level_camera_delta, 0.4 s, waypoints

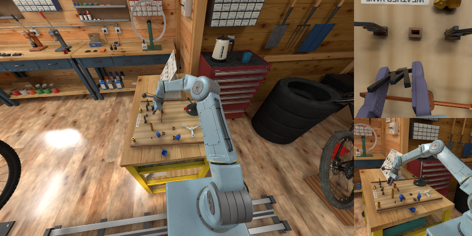R -174 586 618, -48 87 -14, -30 -1 95, 31. Base. Camera 661, 0 74 67, 100 0 0

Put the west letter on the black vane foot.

R551489492499440499469 B500500500
